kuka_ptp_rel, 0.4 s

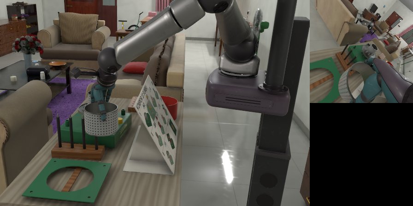R joints -77 60 -52 94 10 42 86, 499 243 240, 0 1 -100, 65 -76 -1, 96, tips 14 -16 120, 21 112 120, 4 111 124, -12 108 121, -28 104 102. Torso joints 858. Base. Camera -3 1185 666, 28 -89 -35, -95 -31 3

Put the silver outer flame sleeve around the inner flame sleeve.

PTP_REL {A1 9.98, A2 -3.84, A3 -0.89, A4 -7.03, A5 -2.25, A6 3.03, A7 -8.67}
SET_index({index_x -1.2, index_y -0.8, index_z 0.2})
SET_little({little_x 0.0, little_y 2.4, little_z -1.5})
